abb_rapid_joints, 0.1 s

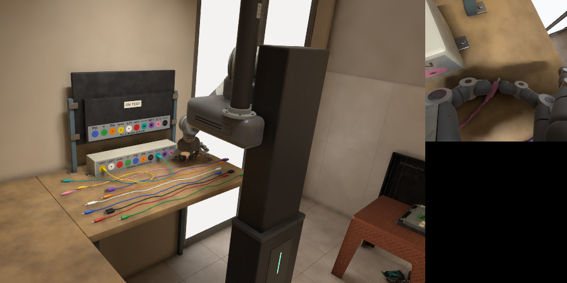R joints 54 90 40 96 50 -56 28, 633 -243 7, 43 -34 -84, -43 -89 15, 11, tips 0 -20 155, 30 114 165, 0 14 158, -30 114 165. Torso joints 985. Base. Camera -623 775 675, 69 -65 -33, -66 -74 8
MoveAbsJ [54.2,90.3,40.5,95.6,50.3,-55.7,27.8], vmax, fine, tool0;
g_MoveTo 10.6;
Set_thumb [0.0,-20.0,155.4];
Set_index [30.3,114.2,165.5];
Set_middle [0.0,14.0,157.9];
Set_ring [-30.3,114.4,164.9];
Set_torso [984.8];
Set_base [0.0,0.0,0.0];

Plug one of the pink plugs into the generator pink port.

MoveAbsJ [54.0,90.5,40.2,95.4,50.3,-55.9,27.8], vmax, fine, tool0;
g_MoveTo 0.0;
Set_thumb [0.0,-17.0,155.4];
Set_index [30.3,106.2,170.5];
Set_middle [0.0,9.9,157.2];
Set_ring [-30.3,106.4,169.9];
Set_base [0.1,0.0,0.0];
